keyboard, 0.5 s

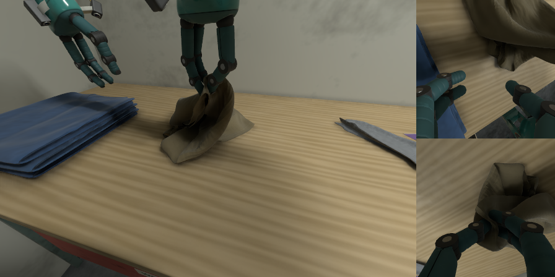R 6 73 263, 7 99 10, -71 -2 70, 0, tips 0 1 144, 12 12 148, -12 18 144. L -220 70 348, 44 89 -8, 75 -41 -52, 56, tips 0 37 145, 12 -36 147, -12 -36 147. Base. Head 15 35. Camera 1054, 0 57 82, 100 0 0

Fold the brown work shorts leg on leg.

R> d30 r55 s6 i4 q7 l5
